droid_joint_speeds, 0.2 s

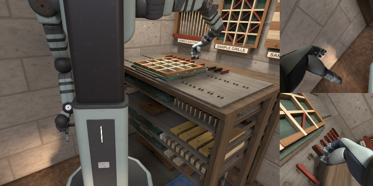R joints 115 65 -9 52 -36 -47 -69, 442 -590 901, 0 1 -100, 84 54 1, 3, tips 12 31 105, 20 46 105, 5 46 106, -8 35 48. L joints 24 1 9 53 34 66 42, 155 257 490, 7 3 -100, -90 -42 -8, 81, tips 13 10 103, 18 -89 104, 3 -89 105, -11 -90 102. Torso joints 768. Base. Camera -739 -89 1150, 91 -9 -40, -9 -100 3

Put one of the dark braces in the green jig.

[0.62, -0.25, -0.72, 0.59, -0.35, -0.09, -0.11, 1.00, 0.000, 0.000, 0.000, 0.000, 0.000, 0.000, 0.000, 0.000, 0.000, 0.000, 0.000, 0.000, 0.00, 0.00, 0.00, 0.00, 0.00, 0.00, 0.00, 0.00, 0.000, 0.000, 0.000, 0.000, 0.000, 0.000, 0.000, 0.000, 0.000, 0.000, 0.000, 0.000, 0.000, 0.000, 0.000, 0.00]
